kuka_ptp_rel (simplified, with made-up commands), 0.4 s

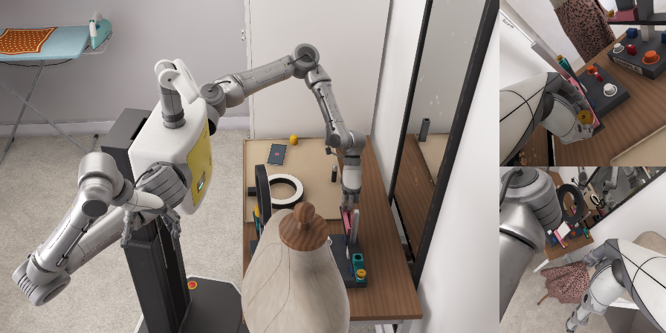R joints 125 147 -66 125 -47 113 158, 128 -426 570, -3 -23 -97, 76 63 -17, 104, tips 9 -10 133, 25 112 135, 7 113 135, -11 113 131. L joints 83 64 -104 107 120 -26 -45, 589 199 152, 0 -1 -100, -16 99 -1, 27, tips 15 -29 134, 26 -72 135, 7 -72 136, -11 -44 71. Torso joints 795. Base. Camera 589 -1190 1515, -19 73 -65, 97 22 -4

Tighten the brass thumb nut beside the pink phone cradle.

R: PTP_REL {A1 -0.03, A2 -0.06, A3 0.12, A4 -0.09, A5 0.07, A6 0.07, A7 0.04}
L: PTP_REL {A1 -4.97, A2 -1.53, A3 9.29, A4 -5.81, A5 6.70, A6 -13.54, A7 -17.45}
L: GRIP(21.5)
L: SET_thumb({thumb_x -0.4, thumb_y -3.0, thumb_z -0.8})
L: SET_index({index_x -0.3, index_y 1.9, index_z -0.2})
L: SET_middle({middle_x 0.0, middle_y 1.1, middle_z -0.6})
